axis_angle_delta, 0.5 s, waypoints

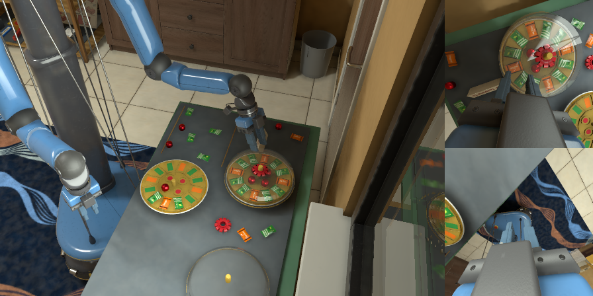R 460 -180 121, 0 0 -100, 5 -100 0, 23. L 568 401 123, 43 5 -90, 12 -99 1, 34. Base. Camera 1272 -319 1211, -52 42 -74, 62 78 0

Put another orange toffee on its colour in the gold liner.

left position: 0.1 18.7 -4.6; rotation: 0.05 -0.12 0.99 17.3
base: 0.0 0.0 0.0
